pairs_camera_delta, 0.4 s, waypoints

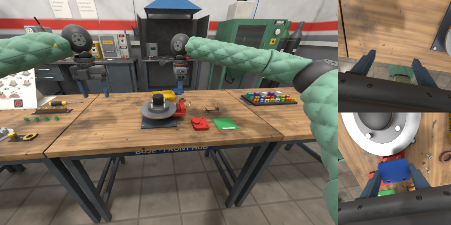R 51 -120 652, 0 85 53, -10 -52 85, 59. L -320 -79 541, 0 85 53, 100 -2 3, 80. Base. Head -6 31. Camera 410, 0 -85 -53

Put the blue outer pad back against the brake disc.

R: position x=-20 y=+34 z=+9 rotation rx=-0.1 ry=-0.1 rz=+0.2 grip=-10 | L: position x=+1 y=+0 z=+0 rotation rx=-0.1 ry=+0.1 rz=-0.2 | base forward=+0 left=+0 turn_left=+0.0
